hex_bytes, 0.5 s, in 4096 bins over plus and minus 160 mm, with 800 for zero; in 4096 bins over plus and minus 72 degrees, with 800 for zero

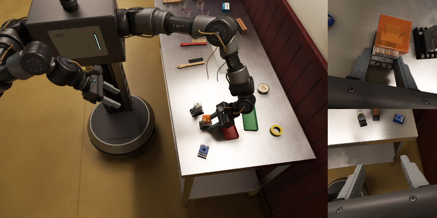R -203 711 487, 67 74 -1, 17 -17 -97, 62. L 182 995 522, -62 78 -4, -7 0 100, 39. Camera 1866, -3 85 52, 100 4 0

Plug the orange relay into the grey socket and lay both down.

8008008008008008006F27F77FD80D800800800FD5
